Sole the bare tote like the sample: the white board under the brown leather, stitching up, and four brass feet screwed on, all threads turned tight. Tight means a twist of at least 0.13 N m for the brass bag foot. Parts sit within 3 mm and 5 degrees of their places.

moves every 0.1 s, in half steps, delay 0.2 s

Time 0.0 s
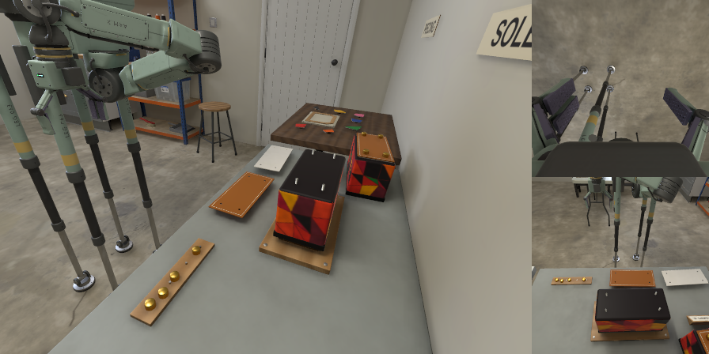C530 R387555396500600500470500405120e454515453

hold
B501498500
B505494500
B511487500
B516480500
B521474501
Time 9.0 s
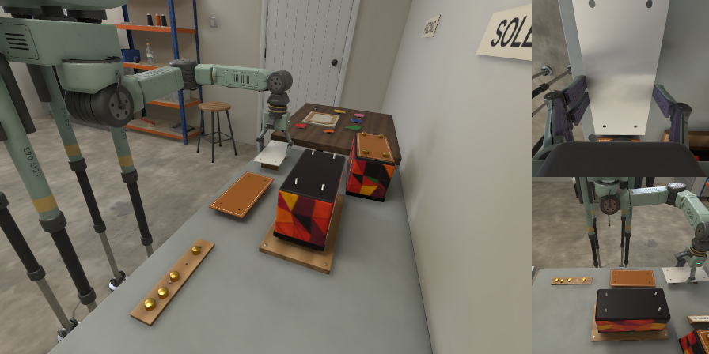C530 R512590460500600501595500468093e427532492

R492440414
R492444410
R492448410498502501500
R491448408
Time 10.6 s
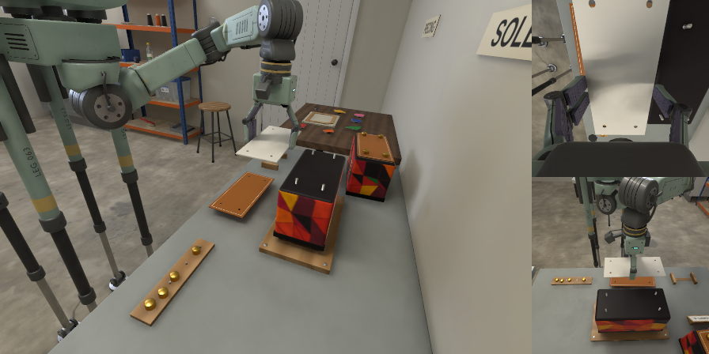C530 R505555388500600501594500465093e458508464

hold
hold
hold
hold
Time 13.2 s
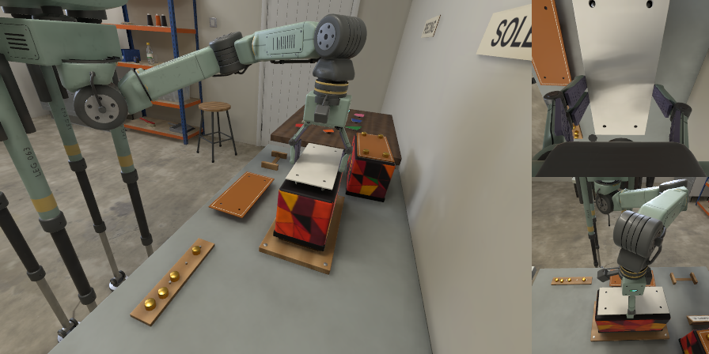C530 R532561376500600500593500465093e474513444

R500510500
R500512500
R500510500
R500510500
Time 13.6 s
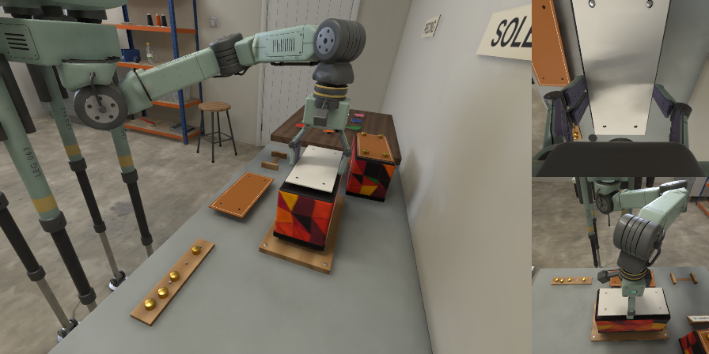C530 R532563376500600500594500465093e474514444

R500510500
hold
hold
hold
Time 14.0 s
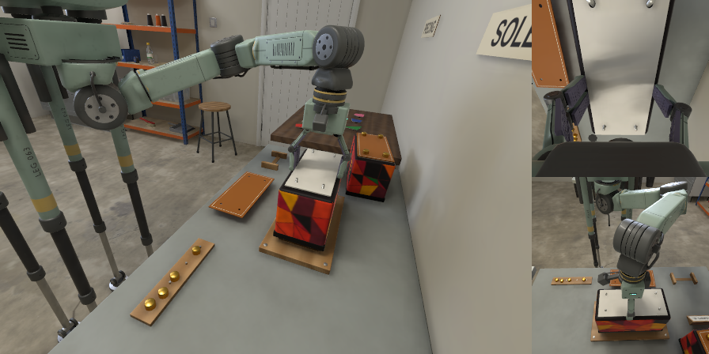C530 R532565376500600500593500465093e474515445

R500500500500500500510
R500500500500500500508
hold
hold
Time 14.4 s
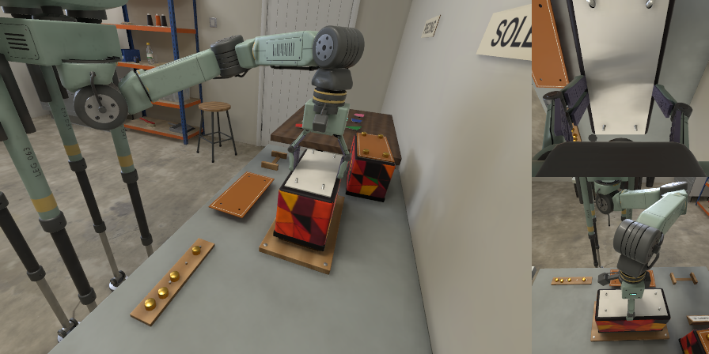C530 R532565376500600500593500465097e475515445

hold
hold
R495482503500500500506
R486466508500500500512
R458466519500502500500
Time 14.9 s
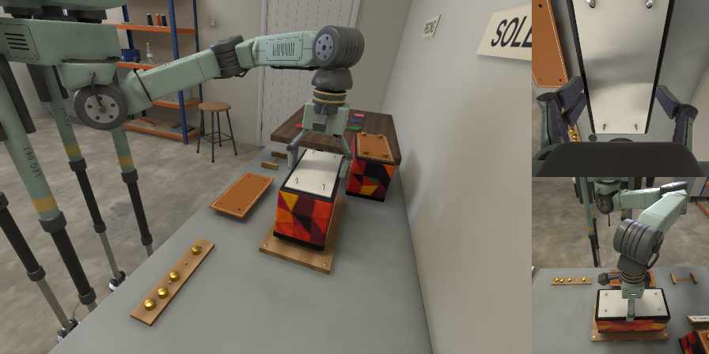C530 R532565376500600500593500465101e475515445

R430476531501502502513
R414486543
R409494546500502500500
R406502545
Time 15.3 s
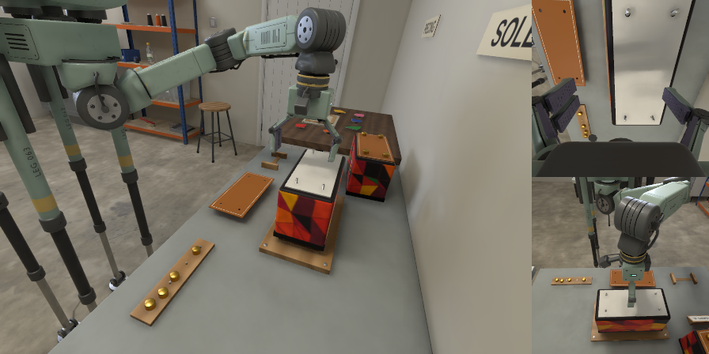C530 R521558381500600500593500464119e470511451

R406512545499502503500
R411528542
R419546540e447514556
R433568532
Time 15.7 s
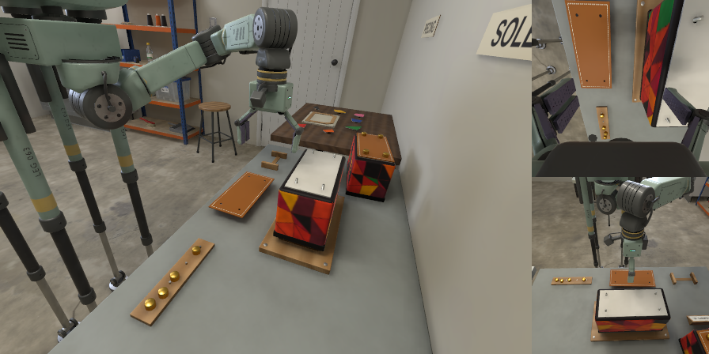C530 R501560390501600500593499462119e457510466

R449584524499502503500
R465586515
R478578510501502502500
R491556505
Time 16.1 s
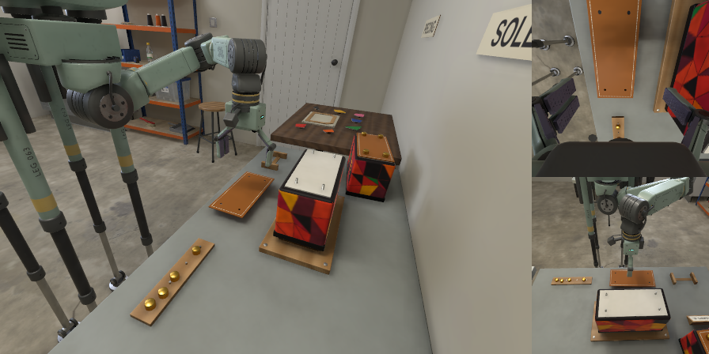C530 R488575397500600500592500462119e448515477

R497540502
R497520499
hold
R500500500
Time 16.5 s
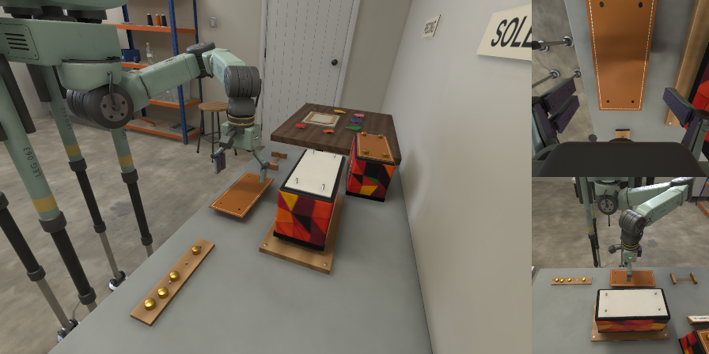C530 R486586398500600500592500461119e448521479

hold
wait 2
R503516505
R504532511
R506544515
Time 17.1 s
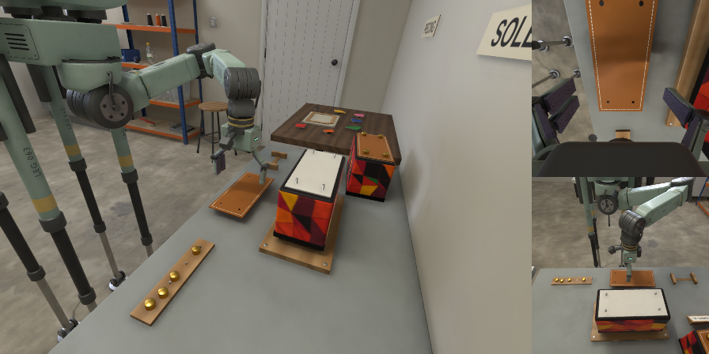C530 R486587398500600500592500461119e448521479

R505546513
R504540507
R503534505
R501524502
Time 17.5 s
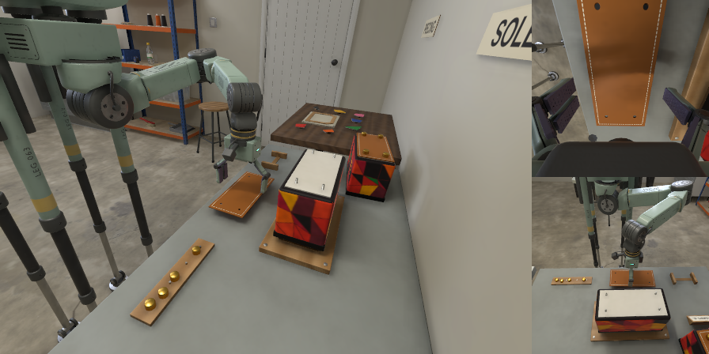C530 R487597401499600500592501461119e448527481

R500516500
R500508500
hold
hold
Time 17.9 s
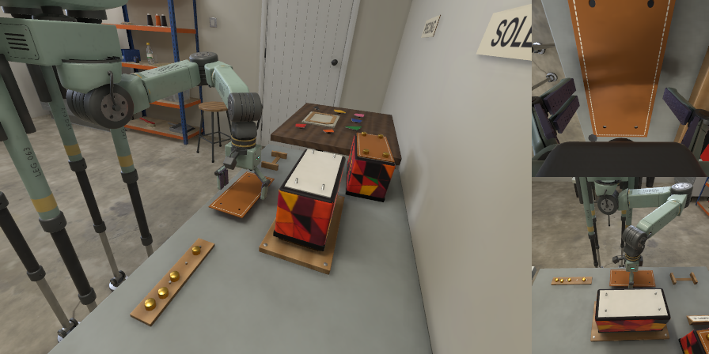C530 R488601401500600500592501461119e448528481

R500500500500500500478
hold
hold
hold
hold
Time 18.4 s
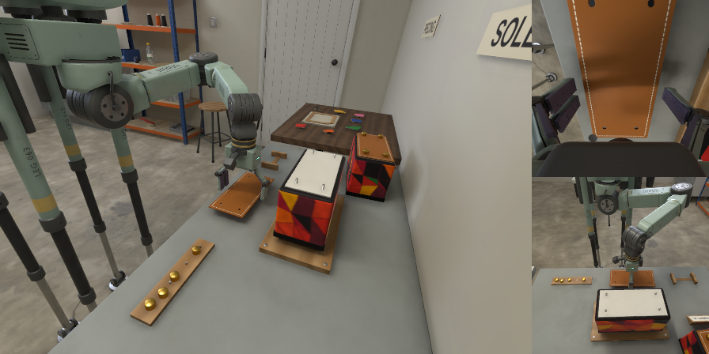C530 R488601401500600500592500461115e448529481

hold
hold
R500500500500500500494
hold
hold
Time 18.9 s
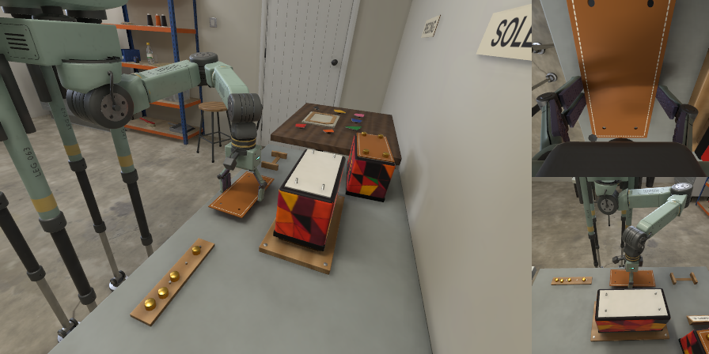C530 R488601401500600500592500461101e448529481

hold
hold
R500480500
R502460499
R507436496
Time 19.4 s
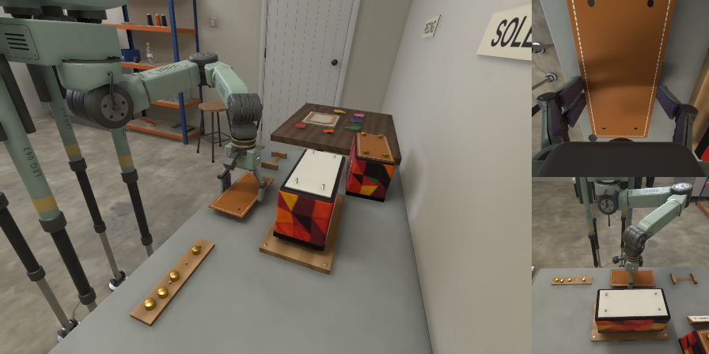C530 R487601401500600500592500461101e448529481

R516420491
R523412487
R528408484
R531410482500498500500
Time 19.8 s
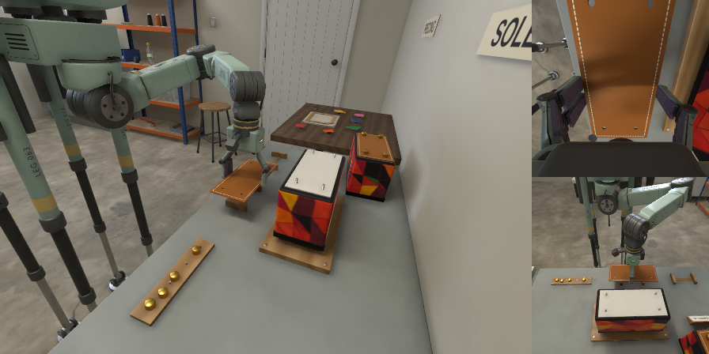C530 R490586400500600500592500461101e447523480

R536412479
R547420473
R557430467499498498500
R572446461
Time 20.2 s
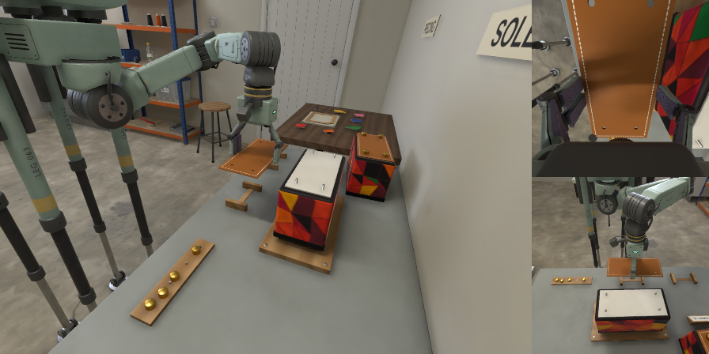C530 R497567395500600500592501462101e451514474

R579466457500498500500
R586484453
R583496452501498497500
R576504456
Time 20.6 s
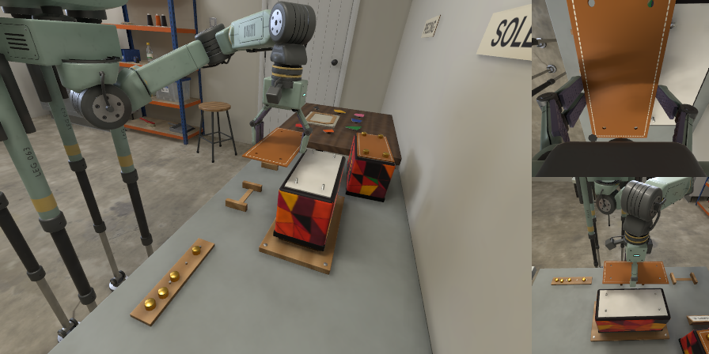C530 R513556387499600500593501463101e461509462

R567510464
R553516472
R537522481
R519524489
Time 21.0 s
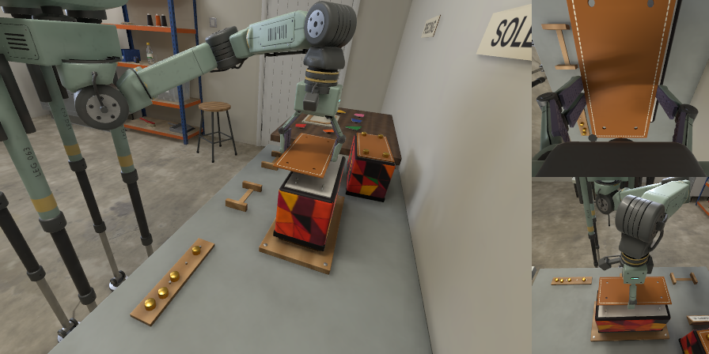C530 R528557378499600500593501464101e471510448

R507520496
R503512501
hold
hold
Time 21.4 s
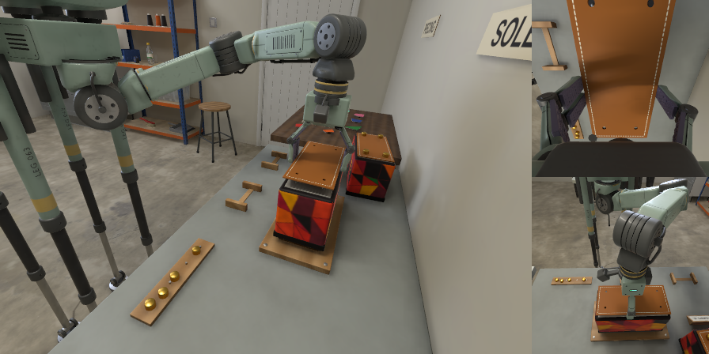C530 R532561376500600500593500464101e474513444

hold
R498502501
R500504500
R500506500
R500508500
R500510500
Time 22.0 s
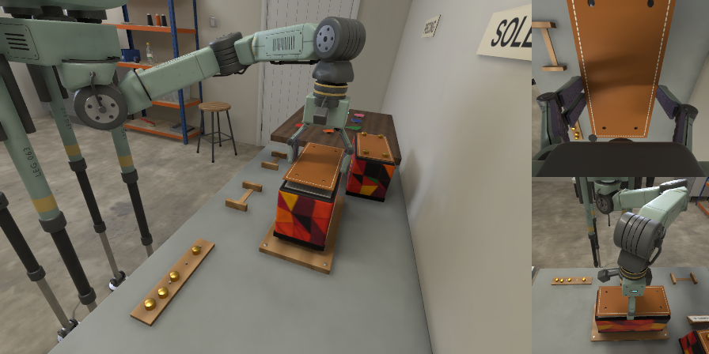C530 R532562376500600500593500464101e474513444

R500510500
R500510500
R500510500
R500508500
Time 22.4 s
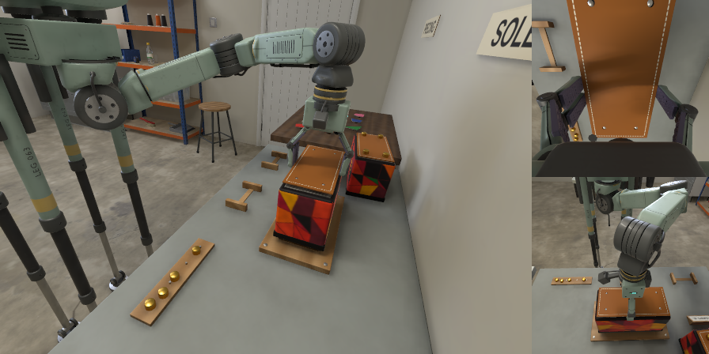C530 R532564376500600500593500464101e474514445

hold
hold
R500500500500498500510
R500500500500498500508
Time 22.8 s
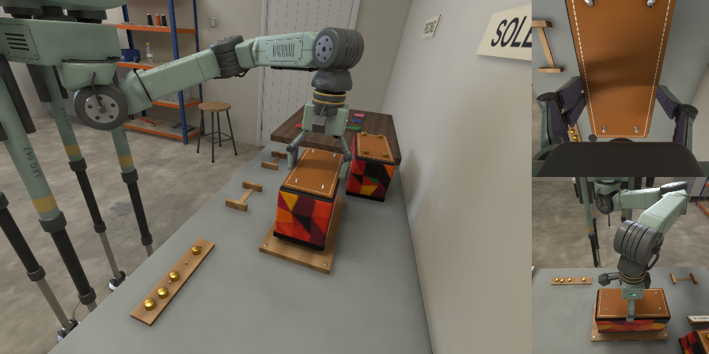C530 R532566376500600500593500464101e474515445

hold
hold
hold
hold
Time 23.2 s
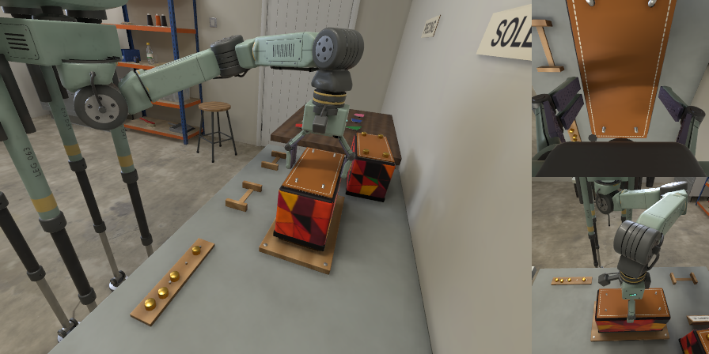C530 R532566376500600500594500465109e474515445

R497480499
R494460497
R469450486
R440456472500500500487
R419470464
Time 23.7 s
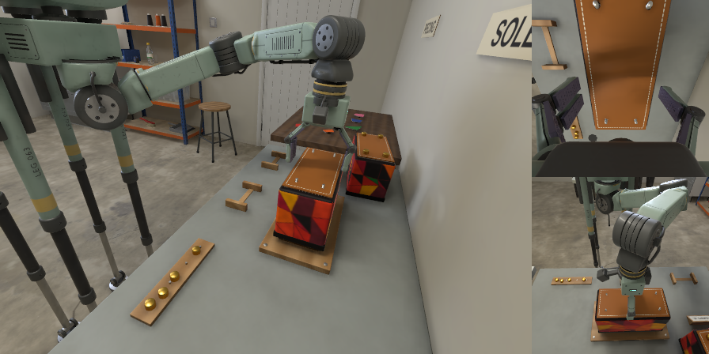C530 R531560375500600500594500465109e474513444

R407486459498502501474
R403498456e495498507
R403504456501500502472e505512501
R403516456e507510496
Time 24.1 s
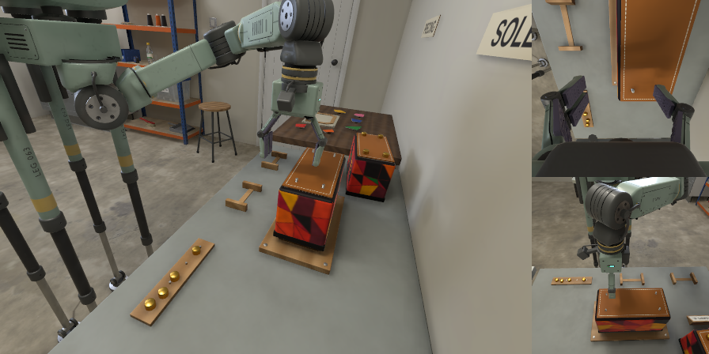C530 R512555367501600500593499464093e470507446

R403526456499500503476
R409542458
R418554462499500503479e517520486
R422568464e522532483
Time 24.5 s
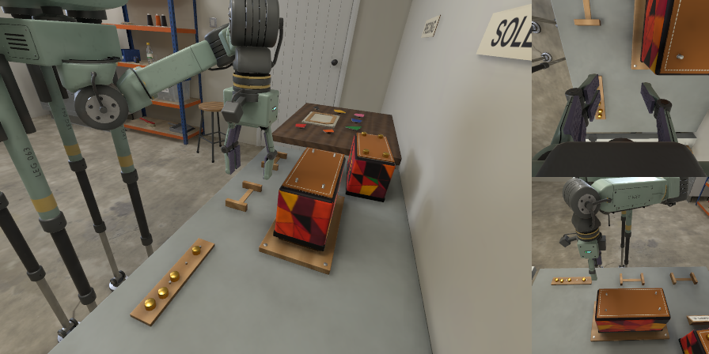C530 R492559358501600500593499464058e471509446

R428574467498500501476e521528476
R435578471e520524475
R441580474
R454576480
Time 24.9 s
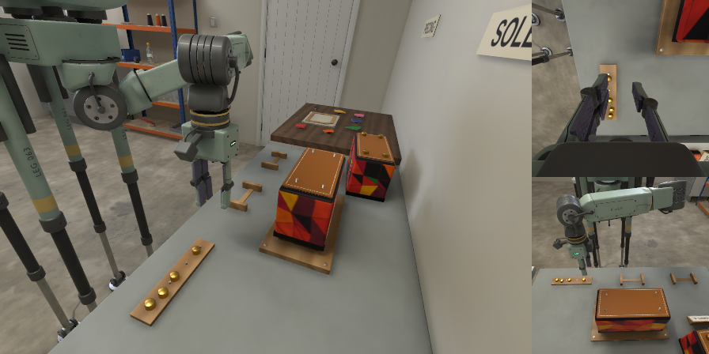C530 R474576350501600500593499464028e476514440

R469566486
R484550493
R495534499
R500518500
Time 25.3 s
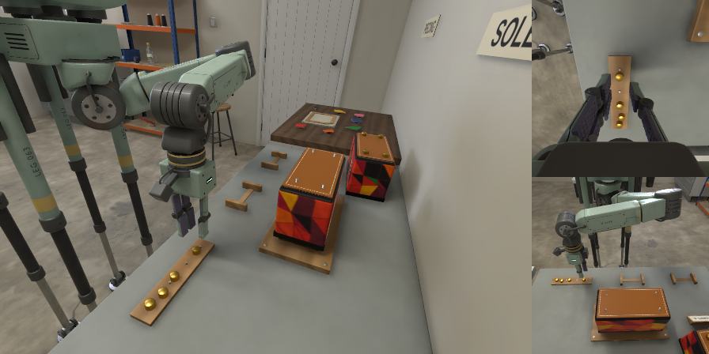C530 R467589347500600500593500464027e479518436

hold
hold
hold
hold
R503512501
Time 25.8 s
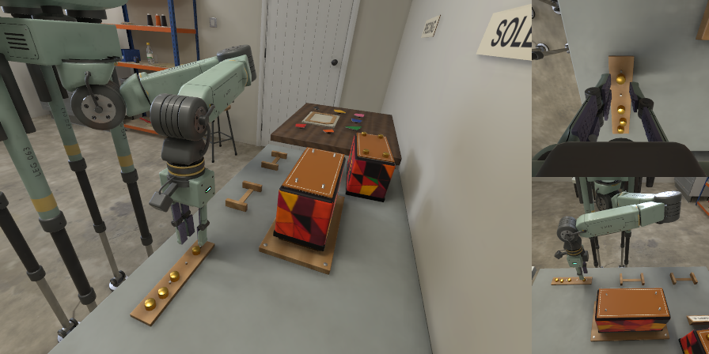C530 R467592346500600499593500464027e480520436

R502526499
R500534500
R500532500
R500524500
